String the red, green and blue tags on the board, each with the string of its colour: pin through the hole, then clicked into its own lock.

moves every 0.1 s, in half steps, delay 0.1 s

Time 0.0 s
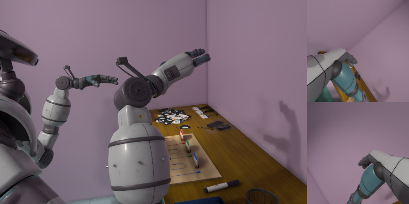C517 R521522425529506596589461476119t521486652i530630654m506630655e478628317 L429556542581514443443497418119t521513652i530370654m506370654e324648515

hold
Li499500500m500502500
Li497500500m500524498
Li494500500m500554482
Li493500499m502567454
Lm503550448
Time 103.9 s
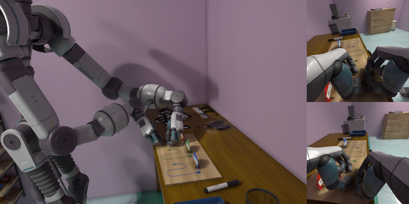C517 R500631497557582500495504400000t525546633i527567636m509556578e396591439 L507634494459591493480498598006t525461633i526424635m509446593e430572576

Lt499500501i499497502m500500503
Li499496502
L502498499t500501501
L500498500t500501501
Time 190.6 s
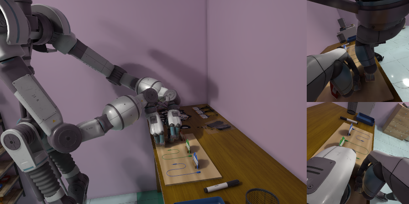C517 R501630496518596523498523403000t524548633i527568637m509555579e401589442 L510632496480596479476516596000t523451634i528435636m509444577e434556600

hold
R500502500
L499502498
R502502499 L499504498
R504502500 L497502499
L497500499
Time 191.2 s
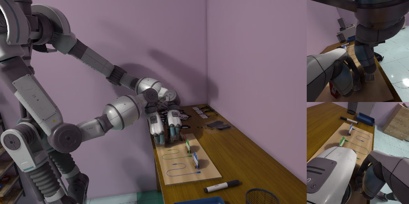C517 R502630496518596523498523403000t524548634i527568637m509555579e402589442 L510633496480596479476516596000t523451634i528435636m509444577e434556600

R503502501 L497500499
R504504500 L496502500
R505502502 L495500498t503488493i503512492m500500501
R507502501 L493502499t503486492i503514491
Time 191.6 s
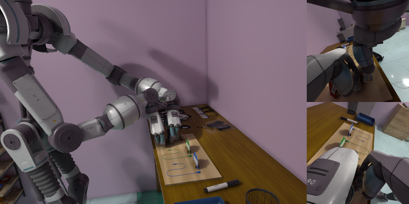C517 R502630496518596523498523403000t524548634i527568637m509555579e402589442 L510633496480596479476516596000t523451634i528435636m509444577e434556600

R510504502 L492502498t504484491i504516489
R512502501 L489502497t504482489i504518487
R514502501 L487502498t505480488i505520486
R514504501 L485504497t505478486i505521484
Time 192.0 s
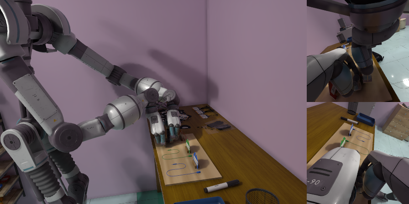C517 R503630496518596523498523403000t523548633i527568637m509555579e402589442 L509632496480596479475516596000t523451634i528435636m509444578e433556601

R514504501 L485504497
R514504501 L485504497
R514504501
L486504496
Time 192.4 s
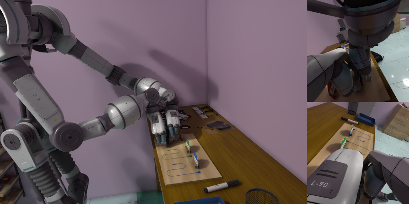C517 R503630497518596522498523403000t519549633i527568637m509555579e403588443 L508633496480596479475516596000t523451634i528435636m509444578e433556601

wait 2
R509504500 L489504497
R507504501 L494504497
R504504500 L496502497
R502502499 L499502498
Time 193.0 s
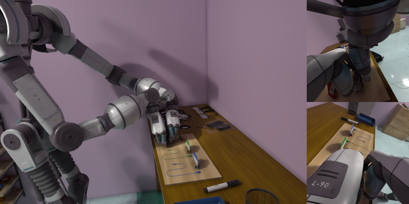C517 R503630497518596522498523403000t519549633i527568637m509555579e403588443 L508633496480596479475516596000t523451634i528435636m509444578e433556601

R499504498e502500492 L500502500
R497504499 L502502499
hold
Lt504481489i504519487
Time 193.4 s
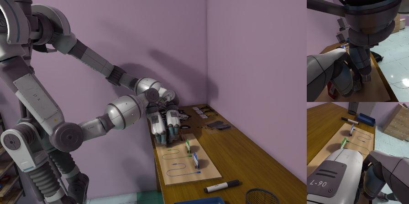C517 R503630496518596523498523403000t519549633i527568637m509555579e403588442 L509633496480596479476516596000t523451634i528435636m509444578e433556601

Li504518487
Lt504482489
R500502500503500501500 Lt503486492i503514490m500499498
R500500500507500501500 L500498500496502500500t503488493i503512492m500499499
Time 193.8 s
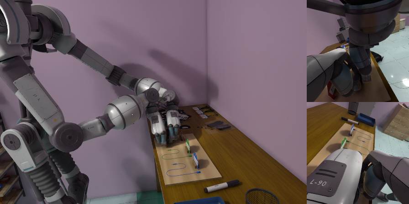C517 R503630496518596523498523403000t519549633i527568637m509555579e403588442 L509633496480596479476516596000t523451634i528436636m509444578e433556601

R500498500510500502500 L500494500490504498500t503486492i503514490
R502496499513500502500 L500494500488504499500t504484491i504516489m500500501
R502494499514500501500 L498492501488504499500t503486492i503514490
R502496499513500500500 L497494499487504500500i503514491
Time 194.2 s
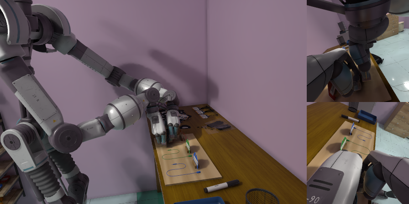C517 R503630497517594528498529404000t519549633i527568637m509555579e402589441 L509632496480595474478521595000t523451634i528435636m509443577e432558601

R504498498512500501500 L496496500487504500500i503514490
R504500500 L493498499491504500500t504484491i504516489
R509500500504500500500 L490500498t504482489i504518487
R510502502 L487502498t505479487i505520485
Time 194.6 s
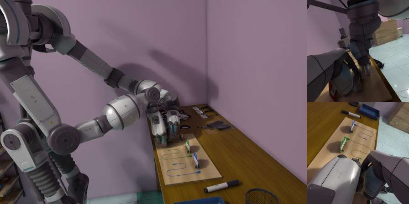C517 R503628497516592536498536407000t519549633i527568637m509555579e400590440 L509631496480592467480529594000t523451634i528435636m509444578e430560600

R512502501 Lt505478486i505522484e500496509
R512502501 L485500497
R512502501
Li505522483
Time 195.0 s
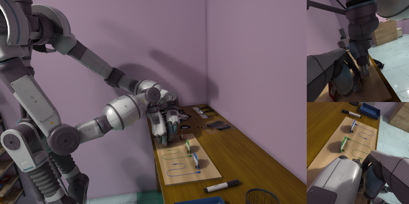C517 R504629497516592537498538407000t519549632i527569637m509555579e400590440 L508631496480592467481529594000t522451634i528435637m509444578e430559601

hold
R512502501
hold
hold
R507502501 L489502497
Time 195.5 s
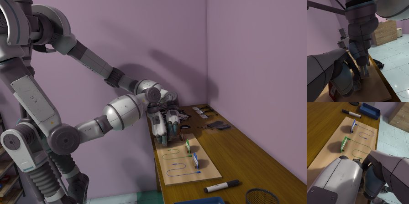C517 R504629497516592537498537407000t519549632i527569637m509555579e400590440 L508631496480592467481530594000t522451634i528435637m509444578e430559601

R504502500 L492502498
R503502501 L495502498
R502502499 L497500499
R500502500 L499500498
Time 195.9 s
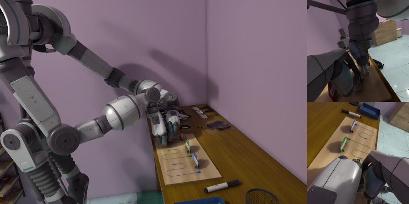C517 R504629497516592537498538407000t519549632i527568637m509555579e400590440 L508631496480592467481530594000t522451634i528435637m509444578e430559600

hold
hold
R498500501 L502498499
R496500500 L503498501
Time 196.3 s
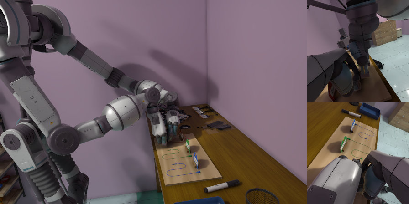C517 R504629497516592537498538407000t519549632i527568637m509555579e400590440 L508631495479592467481529594000t522451634i528435637m509444578e431559600

R494502501 L505500502
R494502501 L507500501
hold
Lt505479487i505520485
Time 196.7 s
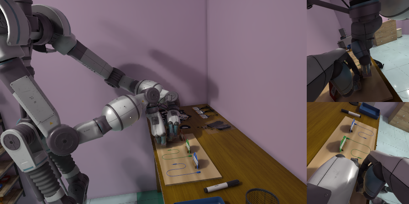C517 R503629497516592537498538407000t519549632i527568638m509555579e399590440 L509631495479592467481530594000t523451634i528435637m509444578e431559600

Rt508518490i505480486m500501499 Lt504483490i504517488m500500499
Rt507514493i504483489m500501498 Lt504487492i503514491m500500498
R500500500498500501500t506511495i503487491m500501497 Lt503490494i502510493m500500499
R500502500493500499500t506508497i502490494m500500499 L503500501503500501500t503492495i502509494
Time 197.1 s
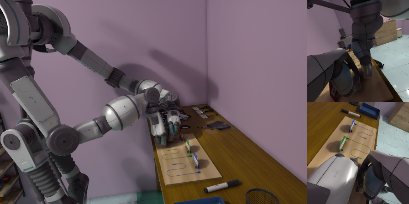C517 R503629497516592537498538407000t519549632i527568637m509556578e399590440 L509631495479592467481529594000t522451634i528436637m509444577e431559599

R501504502487500498500t506507497i502491494 L505502502t503493496i502508495m500500501
R502504504484502495500t505506498i501492495m500500501 L510502502504498503500i501507495
R504504503481502494500m500500501e518492504 L511502503t502494497i501506496m500500501
R504504503479500495500t502506498i501493496m500500501 L511500503504500503500
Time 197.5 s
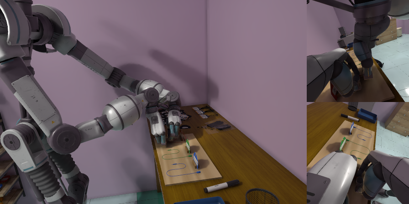C517 R503629497519594528498529404000t522548633i527568637m509556577e401590441 L511631496478592469480527594000t523451634i528436636m509444577e432559599

R504506500479500495500t502506497 L510502502504500503500
R504506503482500496500t502505497 L507504501t502495497
R504504503484502495500 L505504502503500501500i501505496
R501506502484502495500i501494496 Li501505497m500501501
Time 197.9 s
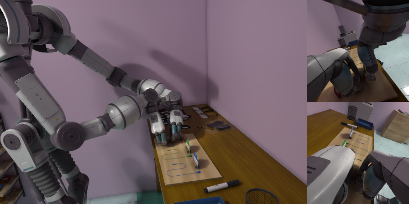C517 R504630496522596514499515401000t522548633i527568637m509556578e404588443 L512632496477593470479525595000t523452634i528436636m509444578e434558597

R501508502486502496500m500500501
R500508500492502498500t501506497i501494496 L500500500
R500506500497500499500t501507497i502493496 Lt502495498
R502506499t501508497i502492496 Lm500500501
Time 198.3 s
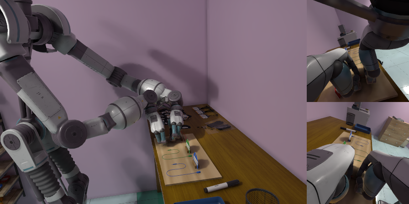C517 R504631496525597506497507400000t522547633i527568636m509556579e406587445 L513632496477593471480524595000t523452633i528436636m509445579e435558597

Rt501509496
Rt501507497i501493497
Rt500502499i500498499
Rt500499500i499500500
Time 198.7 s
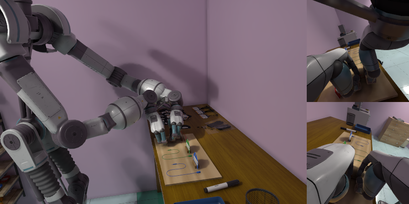C517 R504631496525597506498507400000t522548633i528568636m509556579e406587445 L513632496477593471480524595000t523452634i528436636m509445579e435558597

Ri499501500 Lm500500501
Rt501499500i500502500
Rt500498500
Rt500496500i500505500
Rt501493500i499509500m500499504
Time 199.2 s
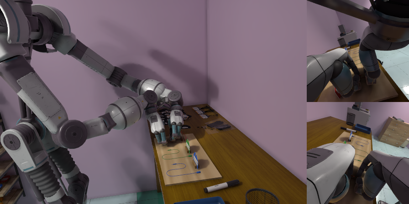C517 R505631496525597506498507400000t522546633i528568635m509556579e406587445 L513632496477593471480524595000t523452634i528436636m509445580e435558597

Rt501495500i498510500m500498508
Ri498508501m500498509
Rt501500501i498505501m500499509
Rt501501500m500500506
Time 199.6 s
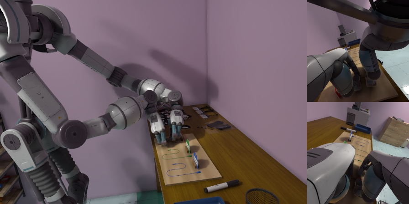C517 R505631496525597506498507400004t523540633i526577635m509554587e406587445 L513632496477593471480524595000t523452634i528436636m509445580e435558597

hold
Rt500501500i499502501m500501502
R499500498i499501501
R497496499i499500502
R497494499
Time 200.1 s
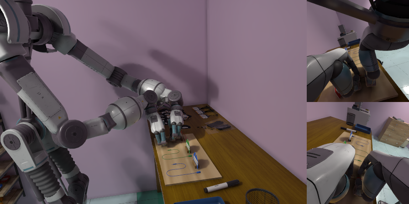C517 R505631496525597506498507400004t524541633i526578635m509555592e406587445 L513632496477593471480524595000t523452634i528436636m509445580e435558597

R494494501500500496500i500498500
R488496499501502493500i500497499
R482498500499502489500
R481500499500500487500 L500500500
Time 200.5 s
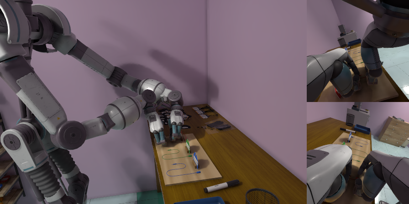C517 R503630496528596506497507400004t524541633i526577636m509555593e404588444 L513632496477593471480524595000t523452634i528436636m509445580e435558597

Ri500499500
hold
R501500502
hold
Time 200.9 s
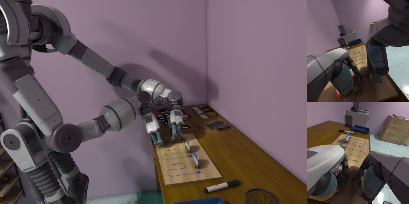C517 R501630496534594506498507400003t524541633i526575636m509555593e401590442 L513631496477593471480525595000t523452634i528436636m509445580e435558597

hold
hold
R497502499497498499500 L497500499502498499500
R496506500495498498500 L497502499504498498500
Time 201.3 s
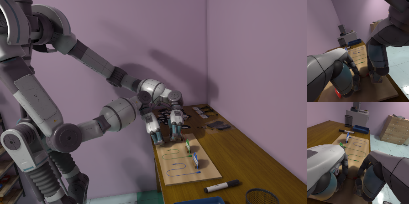C517 R501630496533594506498507400003t524541633i526575636m509555593e401590442 L513632496477593471480525595000t523452634i528436636m509445580e435558597

R496510500496498500500 L497504499505498497500
R498510501e504498495 L498504501507498496500
R500508500 L496504502507498496500
L496502500505500497500
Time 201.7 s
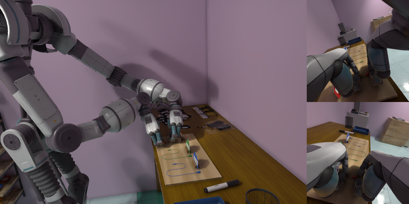C517 R500631496534594504499504400002t524541633i527575635m509555593e401589441 L512632496479594474479521595000t523452634i528436636m509445580e434557598

R501508502i500501500 L497504499504500498500
hold
hold
R500506500
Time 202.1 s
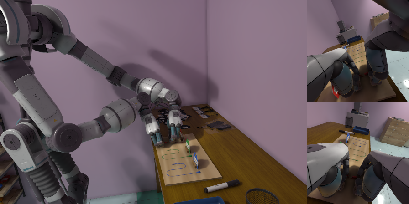C517 R500631496534594504499504400002t524542633i527575635m509555593e401589441 L512633497481595477479519596000t523452634i528436636m509445580e434556599

hold
Rt500499501
Rt500502501i500498501
Rt500504501i500496501 L500500500502500499500
L500502500504498498500
Rt500504500i501496500
Rt500503500i501496500 L500500500
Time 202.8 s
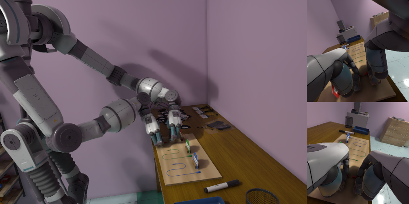C517 R500631496534594504499504400000t525545633i527572635m509555593e401589441 L512633497481596478478518596000t523452634i528436636m509445580e434556600

Ri500496500
Rt499503501i500496501
Ri500497501
Rt499503501
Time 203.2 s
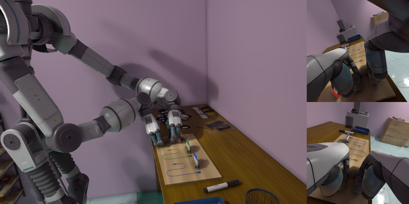C517 R500631496534594504499504400000t525548633i528567635m509555593e401589441 L512633497482596478478518596000t523452634i528436636m509445580e434556600

Rt500501499i501498499
Rt500504497i501495496m500500496
Rt500506496i501493495
hold
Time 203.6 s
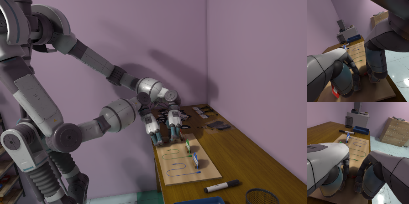C517 R500631496534594504499504400000t525548633i528567635m509555592e401589441 L511633497482596478478518596000t523452634i528436636m509445580e434556600

Rt501507497m500500496
Rm500500496
hold
Rm500500496
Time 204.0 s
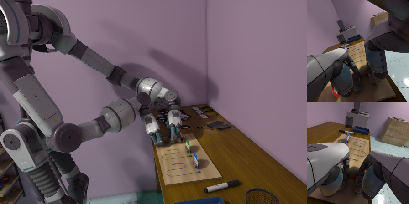C517 R500631496534594504499504400000t525548632i528567635m509555586e401589441 L512633497482596478478518596000t523452634i528436636m509445580e434556600

Rt502513494i503488493m500500496 Lt501495498m500501503
R500506500504500500500t503519489i504482488 L497500499501500497500m500501504
Rt503520488i504480487m500500497 L496502497m500501505
R499506498503500501500t503520488m500501497 L495502498
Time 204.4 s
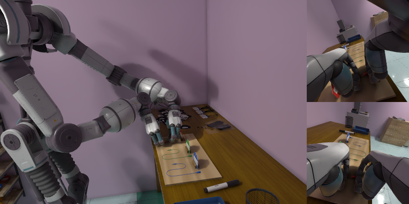C517 R500631496534594505499505400000t524549632i530566635m509555582e401589441 L511633497482596478478518596000t523452634i528435636m509446583e434556600

Rt503516491i502484490 L495500498
Rt504518490i504483489 L495502498
L495502498
hold
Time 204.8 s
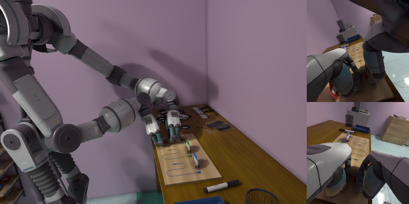C517 R500632496533594506499507400000t523552631i529564634m509556579e400590441 L510633496483596479478518596000t523451634i528435636m509446585e433556601

Ri504482489 L496500500
L495500498
hold
Ri504482488
